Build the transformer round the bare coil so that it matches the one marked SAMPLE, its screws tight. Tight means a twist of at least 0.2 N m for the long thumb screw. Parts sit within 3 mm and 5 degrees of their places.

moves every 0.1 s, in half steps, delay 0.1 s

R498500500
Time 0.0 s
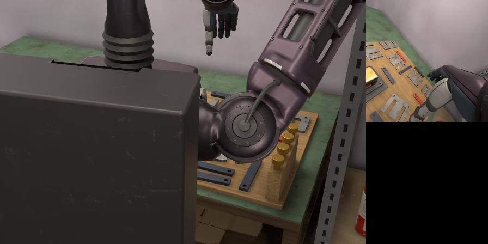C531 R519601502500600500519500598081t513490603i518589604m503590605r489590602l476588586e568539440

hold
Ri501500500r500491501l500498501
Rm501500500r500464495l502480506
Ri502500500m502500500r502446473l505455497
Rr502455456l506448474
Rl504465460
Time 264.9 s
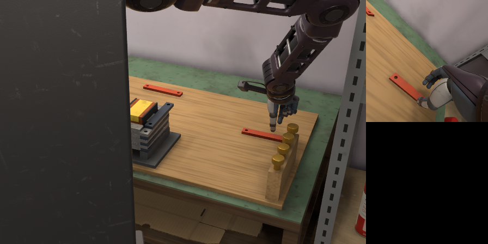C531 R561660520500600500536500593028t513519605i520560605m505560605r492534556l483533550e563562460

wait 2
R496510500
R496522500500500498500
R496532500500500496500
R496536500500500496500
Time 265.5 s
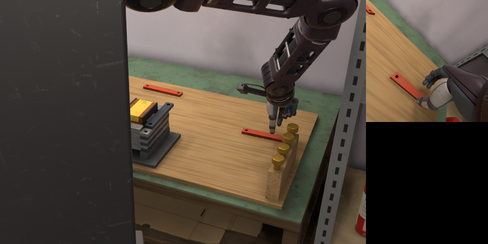C531 R560663520501600500536500593028t513519605i520560605m505560605r492534556l483533550e563564461

R496528500
R498518500
hold
hold
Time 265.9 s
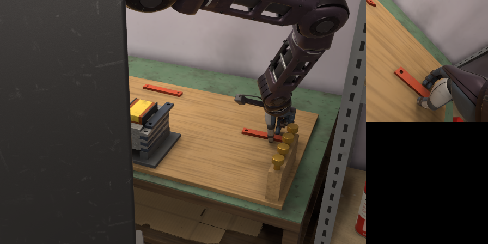C531 R560669520502600500536499593028t513519605i520560605m505560605r492534556l483533550e561569463

hold
Rt500505500i500495500m500495500
hold
R498502500
Rt500506500i500495500m500495500
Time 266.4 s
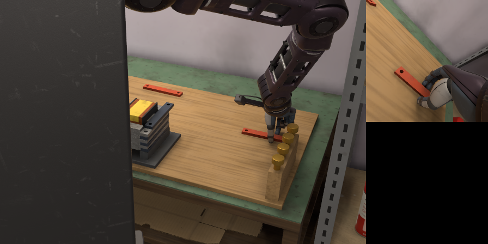C531 R560669520502600500536499593024t513520605i520556605m505556605r492534556l483533550e561569463

Ri500495500m500495500
Rt500507499i500495500m500495500
Rt500509499i500494500m500495500
Rt500505499i500499500m500499500
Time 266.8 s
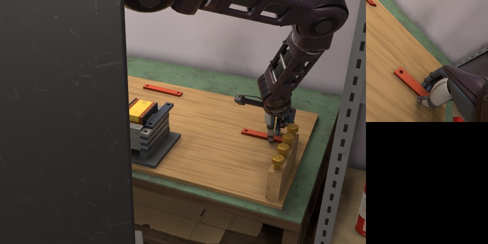C531 R560669520502600500536499593018t513521605i520552606m506551605r492534556l483533550e561569463

Rt500508498i500498499m500499499r500500499l500500499
Rr500500498l500500498
Rt500510498i499497499m500498499
Rr500500498l500500498
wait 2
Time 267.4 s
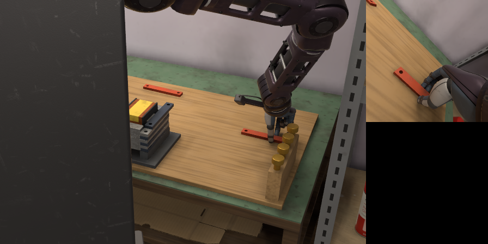C531 R560669520502600500536500593017t512521605i520551606m506551605r492534553l482533548e561569463

R500512502t501514496i499495498m499496498r500500499l500501499
R500518502t502522494i499491497m499492497r500500498
R500520500t503528490i498489496m499489495l500500498
Rr500500498l500500498
Rr500500498
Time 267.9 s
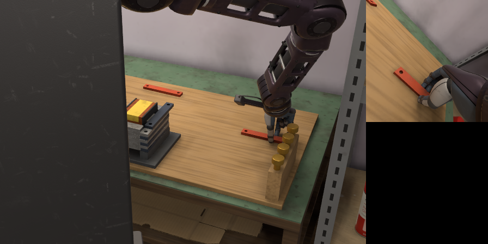C531 R560669519502600500536500593015t512523605i519550605m505550605r492534551l482533546e560569463

Ri499489496r500500498l501501498
R500518504r500500498
R500510504
R500502504
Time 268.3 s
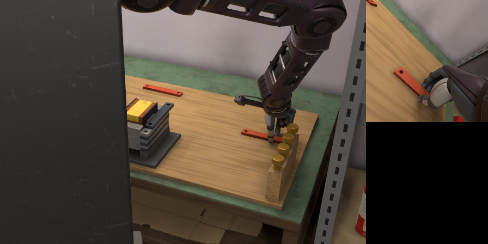C531 R560669519502600499536500593014t513523605i520550605m505550605r492534549l483534544e561569463

R500496504r500501499l499501499
R500492504
R498484502
R496476500
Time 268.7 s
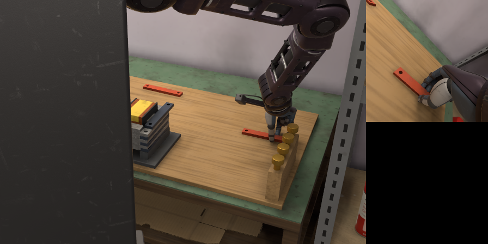C531 R560668520502600500536500593014t513523605i520550605m505550605r492535548l482535543e561568463

R498462500r499501499
R498444500
R498424500500500502500
R498410500
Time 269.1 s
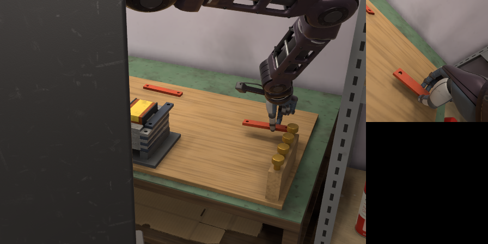C531 R560656520502600500536499593014t513523605i520550605m505550605r491536547l481535543e564560458

R500408500500500504500
R498412500
R498432500
R498454500500500502500
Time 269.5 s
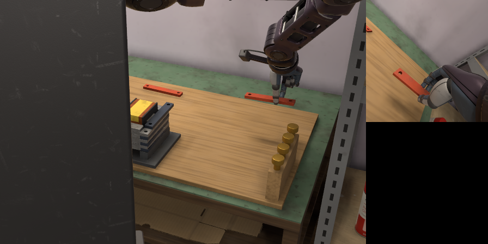C531 R560639520501600500536500593014t513523605i520550605m505550605r491536547l481535543e567549451

R498478500
hold
hold
hold
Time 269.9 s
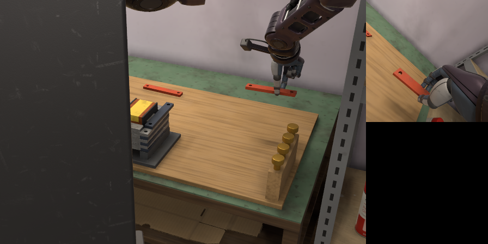C531 R560636520500600500536500593014t513523605i520550605m505550605r491536547l481535543e567548449

hold
B502504500
B509514500
B517526500
B522533501
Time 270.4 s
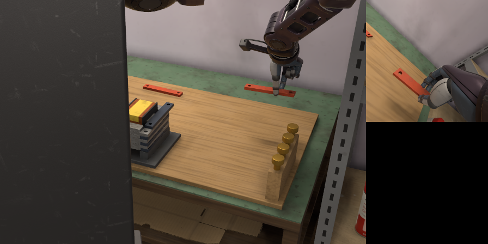C531 R557636521499600500536500593014t513523605i520550605m505550605r491536547l481535543e561548452

B520531501
B512519500
hold
hold
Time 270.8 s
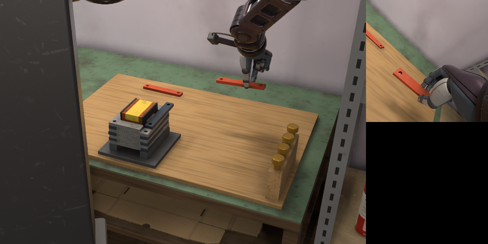C531 R542636528500600499536500593014t513523605i520550605m505550605r491536547l481535543e551548456

hold
hold
hold
hold
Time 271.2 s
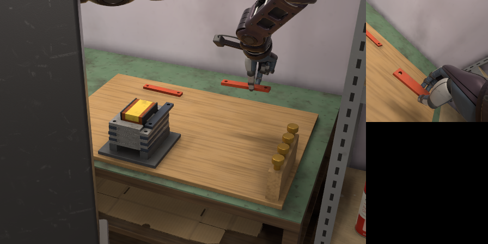C531 R545636526500600500536500593014t513523605i520550605m505550605r491536547l481535543e552548456

hold
hold
hold
hold
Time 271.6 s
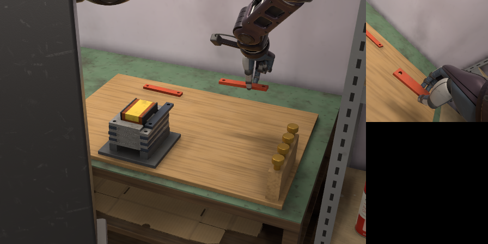C531 R545636527500600500536500593014t513523605i520550605m505550605r491536547l481535543e552548456

R490498501496494502500
R484500505490486503500
R482502505486482503500
R480502505484480503500
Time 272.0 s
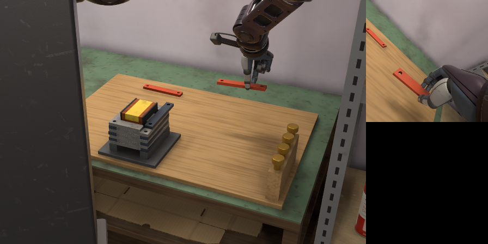C531 R543637527498600495530505595014t513523605i520550605m505550605r491536547l481535543e551549457

R478500507484478503500
R478500507484478503500
R474502507484474503500
R469502508482470503500
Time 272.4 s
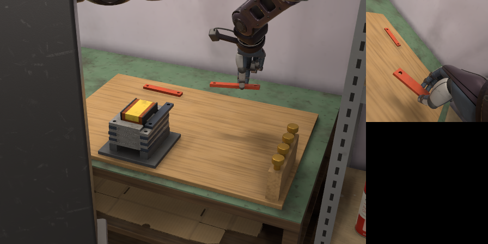C531 R539637528498598482514518597014t513523605i520550605m505550605r491536547l481535543e551551460

R465502510480468501500
R463502510480464499500
R449504511482452497500
R435508512482438497500
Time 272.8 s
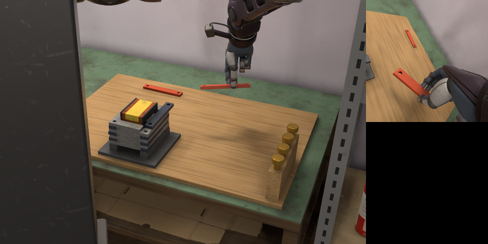C531 R532638530504595469490531594014t513523605i520550605m505550605r491536547l481535543e549556467

R427508514492430498500
R427504512502428502500
R431504508513430511500
R438504506519434517500
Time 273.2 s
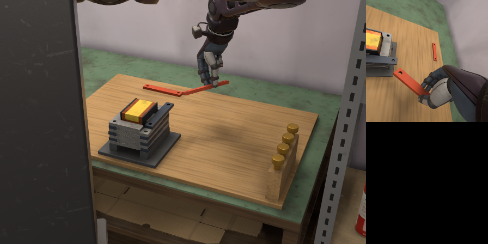C531 R517640533520594472445534576014t513523605i520550605m505550605r491536547l481535543e545562473

R452504503519450517500
R466502502515464517500
R472504500513472517500
R472504500511472519500
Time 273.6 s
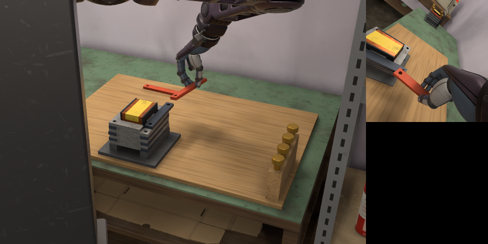C531 R508641534514599490419517556014t513523605i520550605m505550605r491536547l481535543e545563473

R470506496509472519500
R468508494509474519500
R474508493507482512500
R484506493504490506500
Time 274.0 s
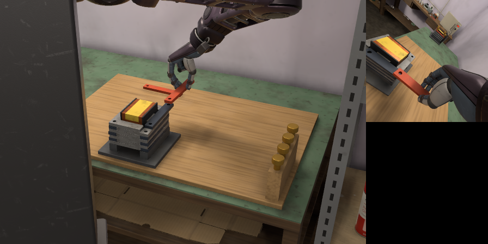C531 R502643534502600499408502540014t513523605i520550605m505550605r491536547l481535543e544566474

hold
hold
R498498498
hold
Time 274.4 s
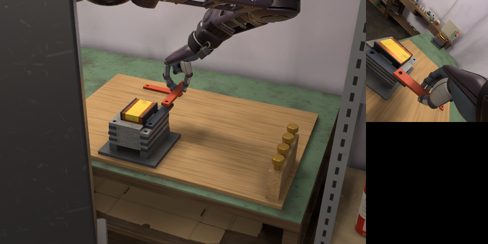C531 R500643533500600500407500537014t513523605i520550605m505550605r491536547l481535543e544567474

hold
R489504481494496506500
R480510463489494511500
R475508450491496510500
R475502446t504526491i498488495
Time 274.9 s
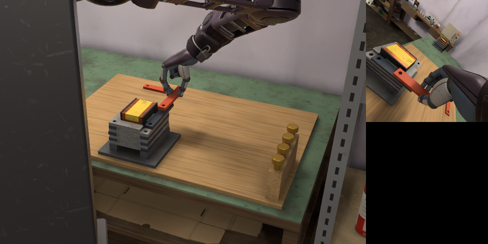C531 R498645528495600495406497535014t513523605i520550605m505550605r491536547l481535543e544567473

R477500451
R482500461
R485504477
R488506491
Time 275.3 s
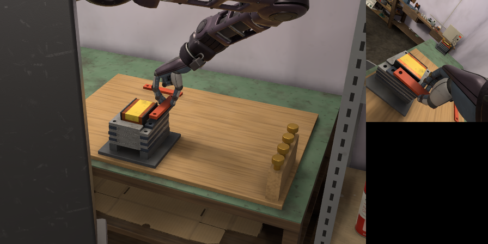C531 R494645519495600495406497535014t513523605i521551605m505550605r491536547l481535543e546565469

R492508500
R496510500
hold
hold
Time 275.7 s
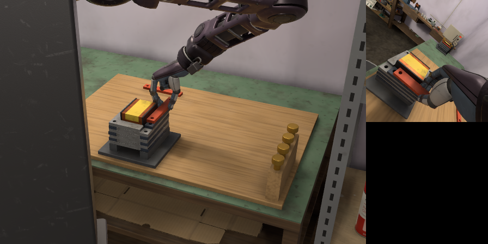C531 R493647519495600495406497535014t513523605i521551605m505550605r491536547l481535543e546566470

Rt502523492i497489496m500491496
R498500500t501511497i499495498m500496498
Rt500499500i500501500m500501500
R500500502500500498500t500497500i501502500m499502500
R509500521506502494500t500495500i500504500m499504500
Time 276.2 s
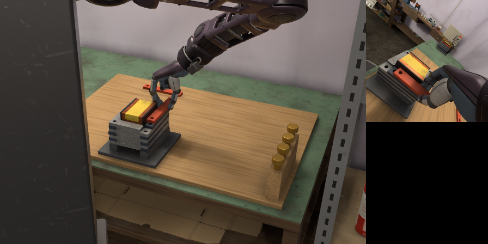C531 R493647519495600495406497535018t514522605i521553606m505552605r491536547l481535543e546566470

R518500541511506491500t500494500i500508500m500508500r500499502l500500501e495498514
R521498553508506492500t499496500i500509500r500499503l501498504
R521498555t499499499i499506499l500499503
R518500543t499501499i499501500r500499505l501498504
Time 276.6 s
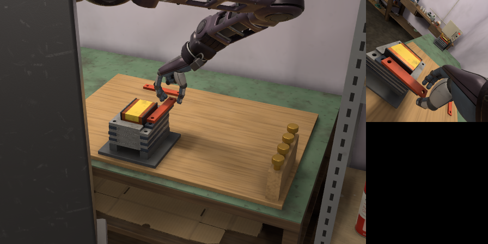C531 R498647529500600500407500538031t513517605i521561605m505559605r491535550l482534546e544567473

R516500527t500502500l500500503
R526504505t500501500r500499504l500500501
R533508490t500501500i500499500l500500501
R519506483r500500502l500500501
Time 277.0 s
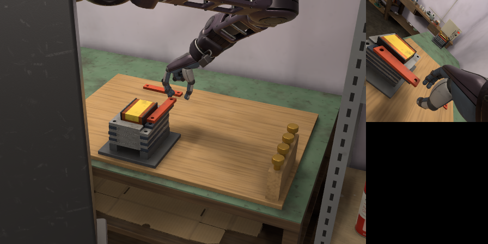C531 R503648531499600500407500538029t513519605i520560605m505560605r491533554l481534548e544568473

R499502480
R486498471
R482498463l501500501
R482500461
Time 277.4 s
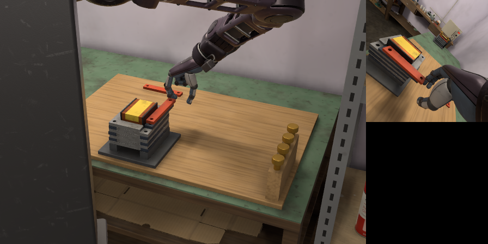C531 R502649527500600500407500538028t513519604i520560605m505560605r491534555l481534549e545567471

R484500465
R487498475l500499500
R493500486
R496500494
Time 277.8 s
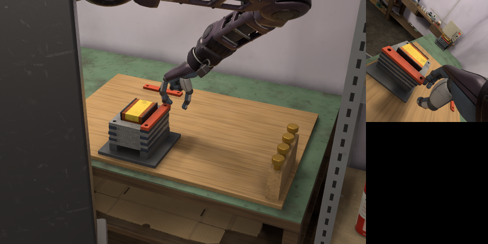C531 R500649521500600500407500538028t513519604i520560605m505560605r491534556l482533550e547564468

R498498500
R502494508
R505486518
R505472522
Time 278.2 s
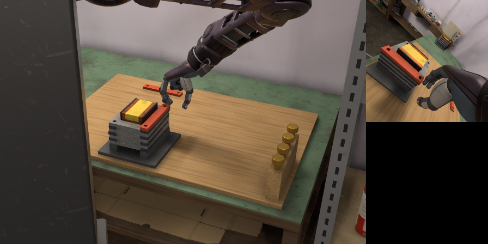C531 R500648521500600500407500538028t513519604i520560605m505560605r491534556l482533550e547564468

R503460522
R501468512
hold
hold
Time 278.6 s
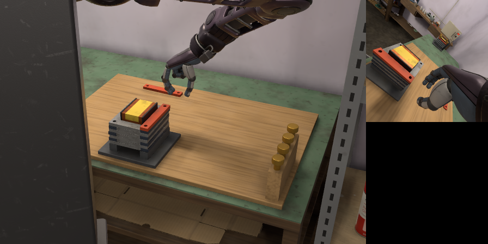C531 R501642525500600500407500538028t513519604i520560605m505560605r491534556l482533550e547562469

hold
R498500502
hold
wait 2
R496502506498506494500
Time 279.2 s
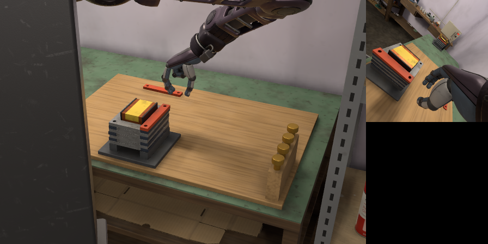C531 R502642525500600500407500538028t513519604i520560605m505560605r491534556l482533550e547562469

R493504516497512490500
R491506522495518488500
R493506524493520486500
R493508524493520486500
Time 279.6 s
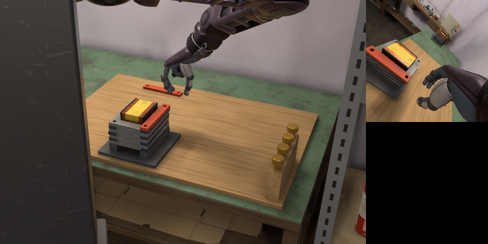C531 R501643529507600496412508546028t513519604i520560605m505560605r491534556l482533550e545564472

R492508528491522485500
R489514545485536481500
R486520565479552475500
R484524577479562477500e442536575
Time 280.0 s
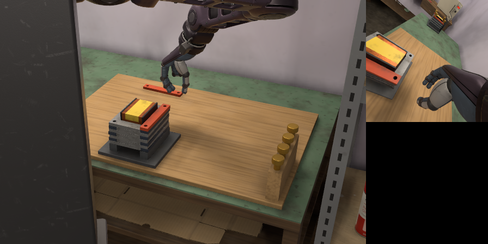C531 R500646536517597484426523563028t513519604i520560605m505560605r491534556l482533550e539570481

R485526581483566483500
R487526581491568489500
R487526579498568496500
R488524577510568501500
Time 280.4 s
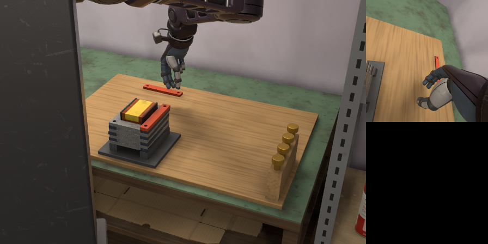C531 R497651551516593466460537584028t513519604i520560605m505560605r491534556l482533550e529575492

R490524574520568503500
R490524568530564500500
R488522565536560496500
R489520555538552494500
